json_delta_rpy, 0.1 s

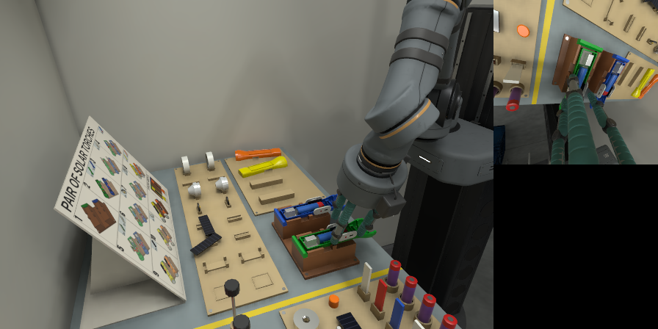R 436 197 880, -2 -35 -94, 87 -47 16, 54. Base. Camera 768 640 1324, -25 -84 -48, -95 31 -6

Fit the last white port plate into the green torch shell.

{"arm": {"grip": 0.54}}
